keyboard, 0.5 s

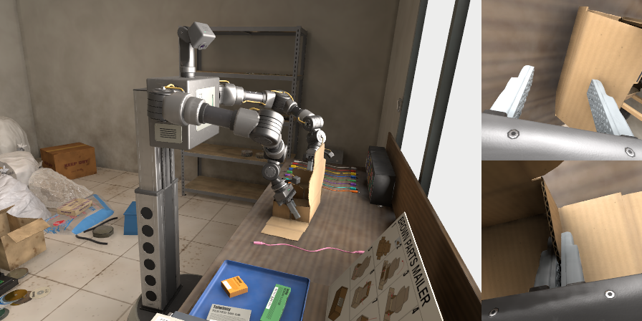R 248 579 1187, 54 81 -24, -42 0 -91, 2. L 351 517 1484, -21 80 -56, -32 -60 -73, 61. Base. Camera 611, 1 29 96, 100 -3 0

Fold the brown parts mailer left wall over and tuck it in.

R> x2 L> a13 f7 s43 k11 q5 l1 z14
